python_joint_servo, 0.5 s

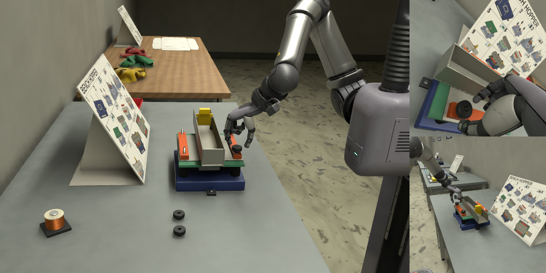R joints 156 18 46 126 -78 -63 113, 417 -41 123, -1 0 -100, 88 -47 -1, 20, tips 12 17 105, 12 62 106, 6 37 62, -8 34 55. Torso joints 634. Base. Camera 612 885 522, -11 -92 -38, -99 10 4
arm.servo_j([2.728, 0.311, 0.801, 2.192, -1.360, -1.107, 1.977])
arm.gripper.move(0.020)
arm.move_thumb(0.012, 0.017, 0.105)
arm.move_index(0.012, 0.062, 0.106)
arm.move_middle(0.006, 0.037, 0.062)
arm.move_ring(-0.008, 0.034, 0.055)
torso.move(0.634)
base.move(0.000, 0.000, 0.000)

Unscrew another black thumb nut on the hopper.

arm.servo_j([2.596, -0.033, 0.709, 1.776, -0.815, -1.477, 2.563])
